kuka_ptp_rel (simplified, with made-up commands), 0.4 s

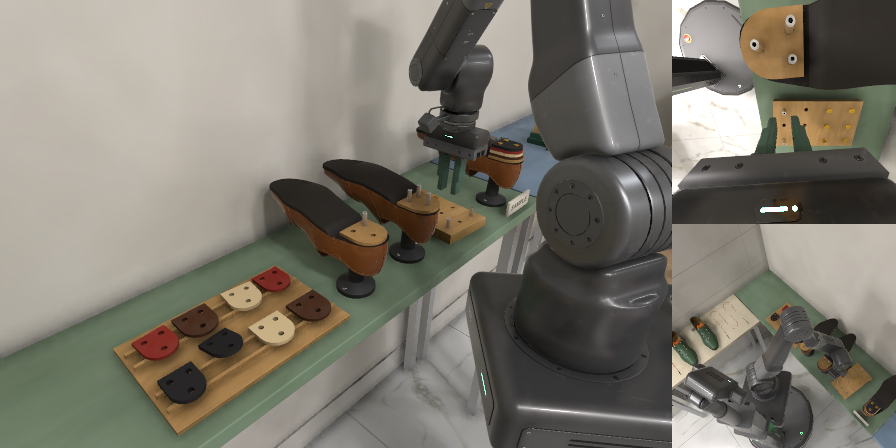R joints 63 36 106 1 38 -115, 181 -379 126, 1 1 -100, 78 -63 0, 20. Torso joints 508. Camera 305 464 519, 10 -86 -50, -99 -12 0

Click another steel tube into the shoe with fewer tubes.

PTP_REL {A1 1.77, A2 6.97, A3 -0.50, A4 0.02, A5 -6.49, A6 -1.80}
